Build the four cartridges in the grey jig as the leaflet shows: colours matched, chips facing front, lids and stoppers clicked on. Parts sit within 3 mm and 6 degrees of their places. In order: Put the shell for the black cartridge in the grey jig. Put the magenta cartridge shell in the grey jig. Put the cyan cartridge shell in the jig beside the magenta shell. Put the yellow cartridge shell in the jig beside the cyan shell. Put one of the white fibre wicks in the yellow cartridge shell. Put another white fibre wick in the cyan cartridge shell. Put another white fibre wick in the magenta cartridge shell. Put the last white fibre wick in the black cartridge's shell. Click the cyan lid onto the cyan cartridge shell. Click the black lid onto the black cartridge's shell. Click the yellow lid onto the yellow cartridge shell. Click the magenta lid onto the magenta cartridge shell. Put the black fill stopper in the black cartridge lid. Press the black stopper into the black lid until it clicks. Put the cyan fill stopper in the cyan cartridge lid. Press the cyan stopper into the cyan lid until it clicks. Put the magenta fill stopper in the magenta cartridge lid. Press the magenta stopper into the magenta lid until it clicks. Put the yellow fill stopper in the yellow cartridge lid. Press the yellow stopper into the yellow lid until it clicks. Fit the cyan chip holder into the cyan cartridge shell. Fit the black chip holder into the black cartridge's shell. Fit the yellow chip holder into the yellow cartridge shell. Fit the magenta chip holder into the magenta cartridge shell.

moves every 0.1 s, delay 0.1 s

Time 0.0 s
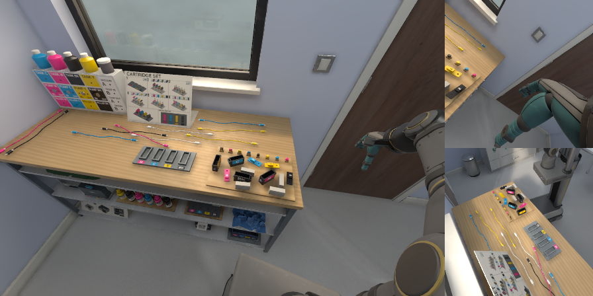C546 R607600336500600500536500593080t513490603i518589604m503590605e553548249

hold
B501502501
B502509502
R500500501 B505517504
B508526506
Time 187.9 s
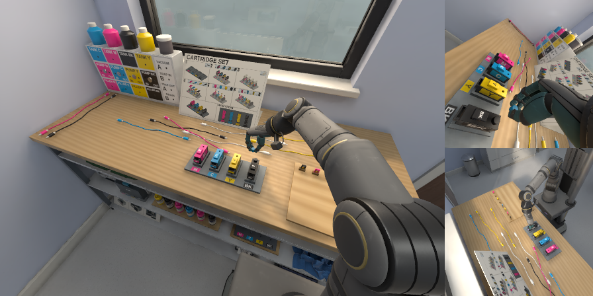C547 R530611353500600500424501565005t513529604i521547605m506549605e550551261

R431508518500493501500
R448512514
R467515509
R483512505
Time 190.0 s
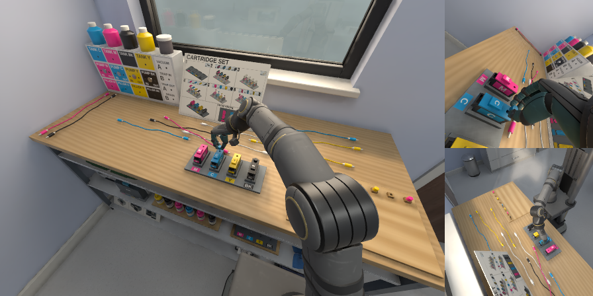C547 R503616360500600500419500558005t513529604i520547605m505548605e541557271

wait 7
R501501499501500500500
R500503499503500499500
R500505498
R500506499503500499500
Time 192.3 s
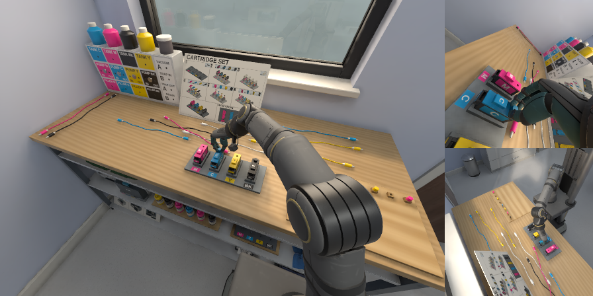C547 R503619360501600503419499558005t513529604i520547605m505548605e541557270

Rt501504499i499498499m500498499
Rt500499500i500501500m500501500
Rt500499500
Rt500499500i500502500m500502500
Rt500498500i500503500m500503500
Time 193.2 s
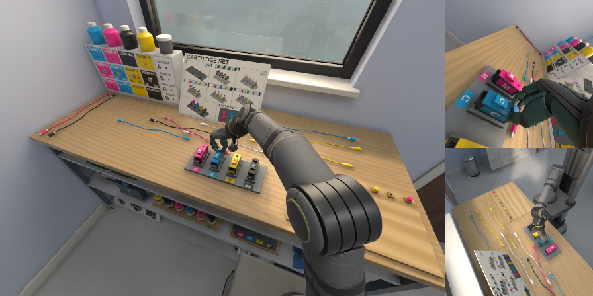C547 R503620360501600503419499558017t513524605i520553605m505554605e541557271

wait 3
R501499500
R501498500
R502493500499500500500
R504486499
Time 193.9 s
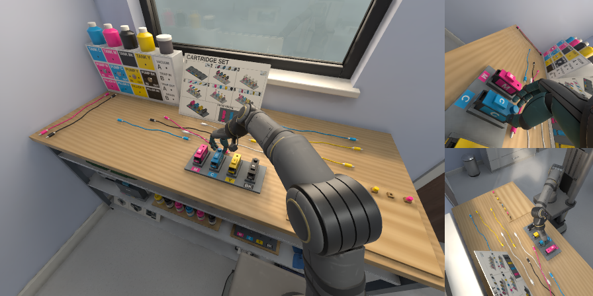C547 R503620360501600503419499558024t512521605i520557605m505558605e541557271

R510486499498500501500
R517490498497500501500
R517497499
R512501499
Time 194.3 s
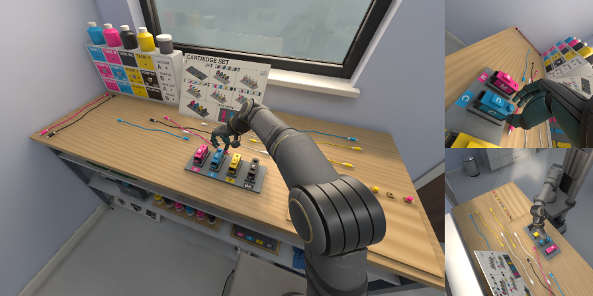C547 R505616360501600501419500558024t512521605i520557605m505558605e542556270

R506505499
R502508500
R501510500
R500512501
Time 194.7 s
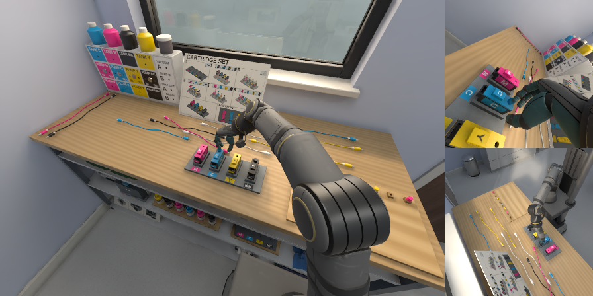C547 R508617359500600500419500558024t512521605i520557605m505558605e543556270

R501512500i500501501
R501512500i500502501
Ri500503502
Ri500504502
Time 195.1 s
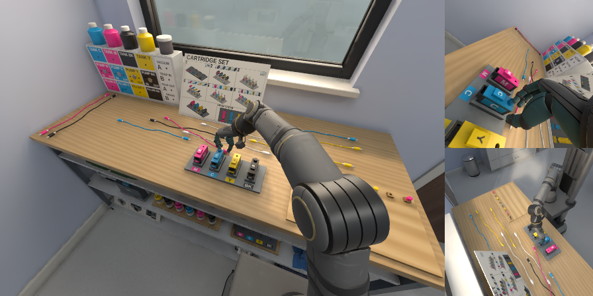C547 R507618360499600501419498558023t512521605i520555604m505558605e543557271

hold
Ri500505502
Ri501506502
R503504500i501507502
R506495499
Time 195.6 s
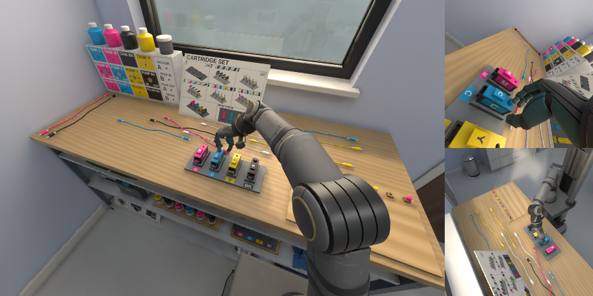C547 R507617360498600501419498558023t512521605i520556605m505558605e543556271

R521489495499501498500i501507502
R541486489499502499500
R561486482500505500500i500499500
R574489479500508500500i499496499
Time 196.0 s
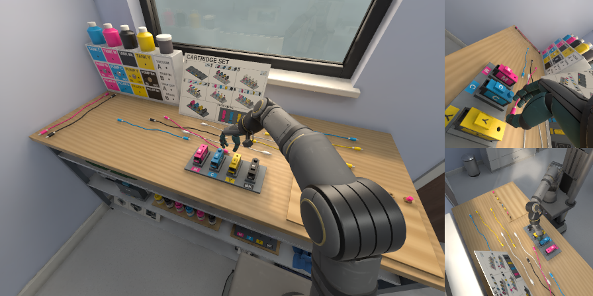C547 R515614357500600500419500559027t512521605i521563607m505558605e545555268

R580494477500511500500
R582497476499512500500
R583498475499512500500
R583499475499512499500
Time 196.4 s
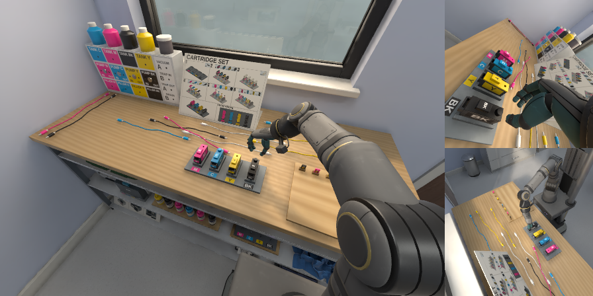C547 R540613350499600500427499568025t512521605i520559606m505558605e551551259

R584500475499513499500
R583500476500513499500
R583500476500513500500
R583500476500512500500
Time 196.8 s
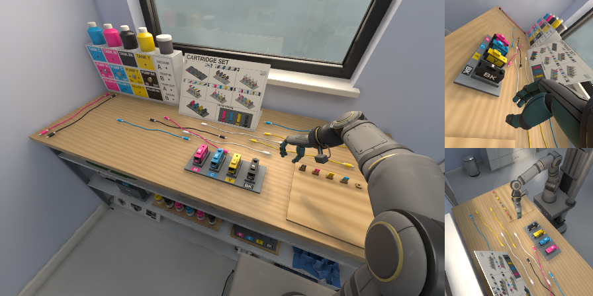C547 R566612343500600500437500577025t512521605i520559606m505558605e556549254

R583500476499512500500
R583500476499513500500
R583500475500513500500e513506518
R583500475500513500500
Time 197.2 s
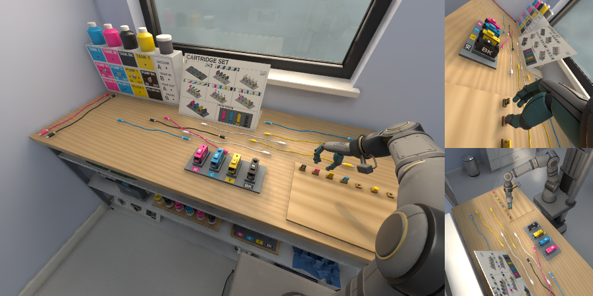C547 R592612335499600500448500585025t512521605i520559606m505558605e560550255

R583500476500513499500
R584500476500513499500
R584501476500513499500
R583502475500512499500
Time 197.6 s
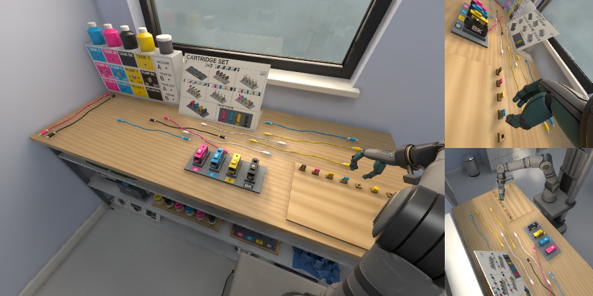C547 R619612327499600500461500592025t512521605i520559606m505558605e566553262

R583506475500512499500
R581511476500512500500
R575520478500510500500
R566528480500508500500
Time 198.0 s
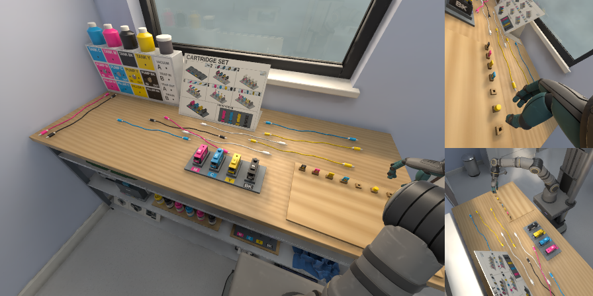C547 R645614320499600500473500596025t512521605i520559606m505558605e579561269

R548533486
R529532492e522523504
R513524496
hold
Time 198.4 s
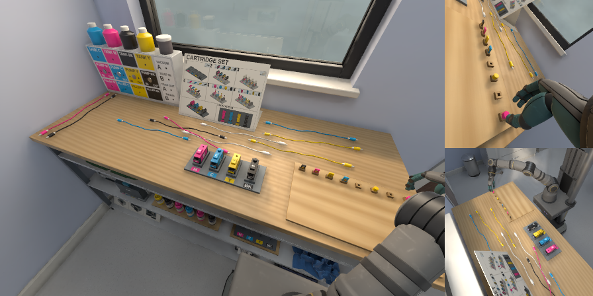C547 R659624315499600500478500598025t512521605i520559606m505558605e592572271

hold
hold
hold
hold
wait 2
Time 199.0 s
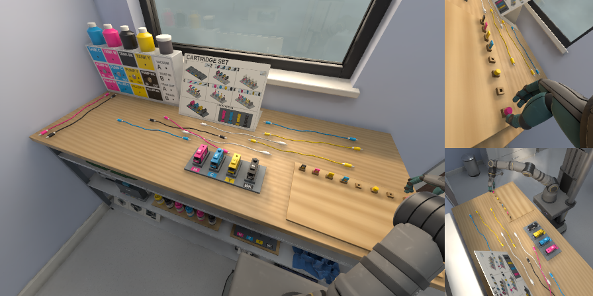C547 R660626315500600500478500598025t512521605i520559606m505558605e593573272

hold
R499499501
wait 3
R500505500
R500510500500501500500
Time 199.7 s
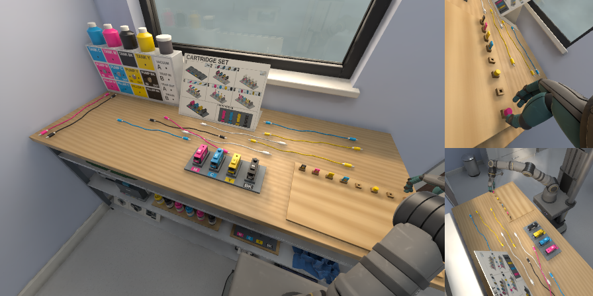C547 R660626315500600500478500598025t512521605i520559606m505558605e593573272

R500512500
R500511501
hold
R500504500
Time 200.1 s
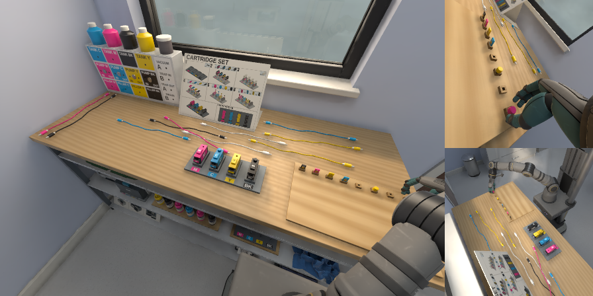C547 R660630315500600500479500598025t512521605i520559606m505558605e593573272

hold
hold
hold
Rt500503500i500496500m501497500
Rt500505500i500494500m501495500
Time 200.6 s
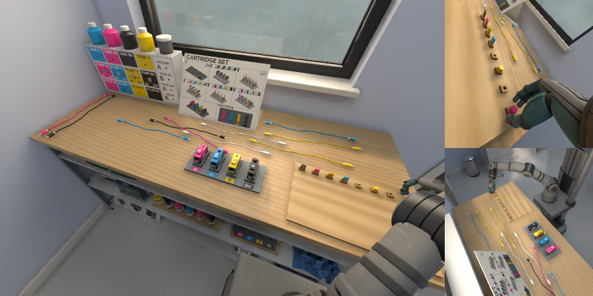C547 R660630315500600500479500598025t512521605i520558606m505558605e593573272

Rt500505500i500494500m500495500
Rt500505500i500493500m500494500
Rt500505500i500494500m500494500
Rt500505500i500493500m500494500
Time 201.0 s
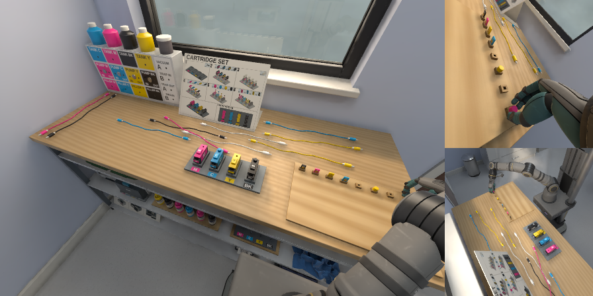C547 R660630315500600500479500598012t513526605i520551606m505551606e593573272

Rt500505500i500493500m500494500
Rt500502499i500497499m500498499
Rt501507498i499497498m500497498
Rt501512496i499495497m499495497
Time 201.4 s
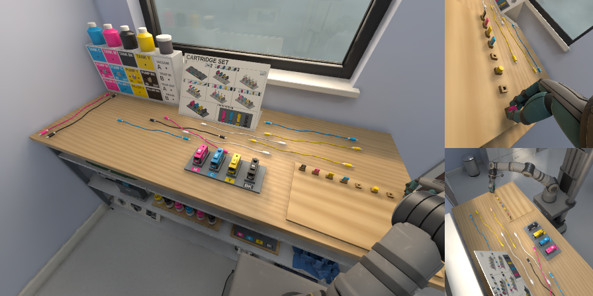C547 R660630315500600500479500598008t513527605i520546607m506548606e593573272

R500498500t501515495i499495497m499494497
R500490500t501510497i499497498m499496498
R498479501i499496498
R489465504500499500500
